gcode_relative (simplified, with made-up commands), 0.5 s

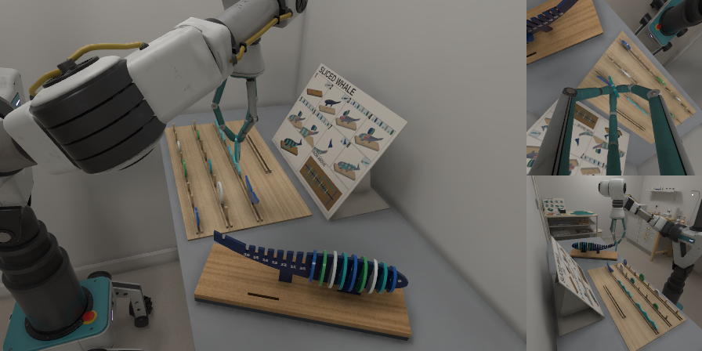R 555 -166 1072, -4 3 -100, -20 98 4, 1, tips 0 -7 198, 7 5 200, -6 0 197. Base. Camera 386 -779 1429, 29 76 -59, 95 -32 5

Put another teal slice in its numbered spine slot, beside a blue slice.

G91 G1 X25.8 Y-113.8 Z-0.1 A0.0 B1.2 C-5.2 S2.8
